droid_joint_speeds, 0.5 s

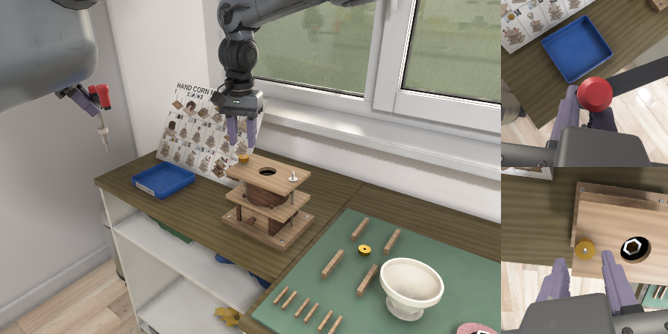R joints 84 38 -103 102 -74 -8 156, 452 -189 998, 0 0 -100, -4 -100 0, 38. L joints 77 71 -97 115 -42 3 64, 453 239 1044, 23 -52 -82, -91 -42 0, 15. Torso joints 638. Base. Camera -299 -462 1366, 83 28 -49, 30 -95 -3

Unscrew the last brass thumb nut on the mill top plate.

[-0.10, -0.01, 0.04, -0.06, 0.01, -0.06, 0.41, 0.60, 0.00, 0.00, 0.00, 0.00, 0.00, 0.00, 0.00, 1.00, 0.000, 0.000, 0.000, 0.000]
